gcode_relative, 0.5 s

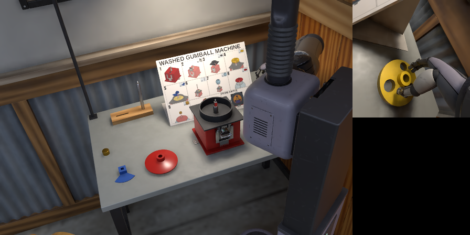R 409 -592 800, 0 0 -100, 99 13 0, 54, tips 13 5 105, 20 71 105, 5 72 105, -8 34 55. Base. Camera -290 686 1715, 58 -53 -61, -73 -67 -11

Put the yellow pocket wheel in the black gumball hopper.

G91 G1 X0.1 Y-0.2 Z-4.5 A0.0 B0.0 C0.0 S39.2
M100 (thumb) 0.0 5.3 0.0
M100 (index) 0.0 -7.1 0.0
M100 (middle) -0.1 -7.2 0.1
